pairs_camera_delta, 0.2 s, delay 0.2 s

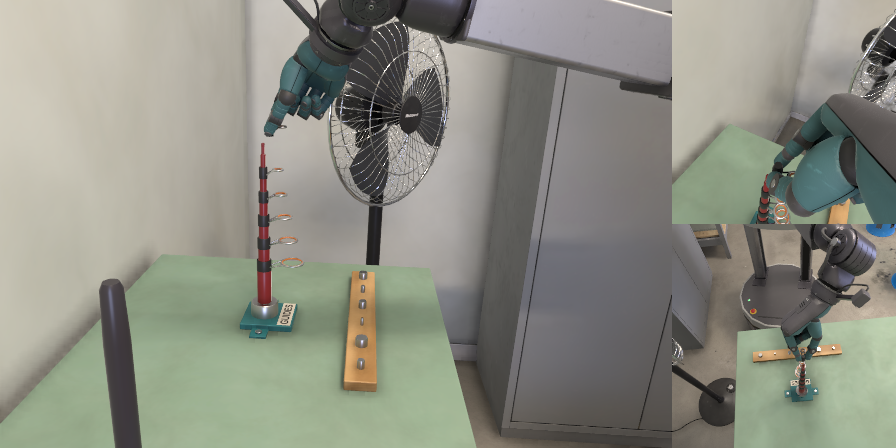R -85 -131 733, -52 82 25, -3 -31 95, 0, tips 15 39 122, 16 59 122, 7 33 70, -8 29 65, -17 31 57. Camera 404, 3 -95 -32

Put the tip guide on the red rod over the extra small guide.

position x=-9 y=+5 z=+3 rotation rx=-0.9 ry=-3.7 rz=-2.3 thumb thumb_x=+2 thumb_y=+13 thumb_z=-6 index index_x=+2 index_y=-12 index_z=-3 middle middle_x=+0 middle_y=+0 middle_z=+0 ring ring_x=+0 ring_y=+0 ring_z=-1 little little_x=+1 little_y=+0 little_z=+0
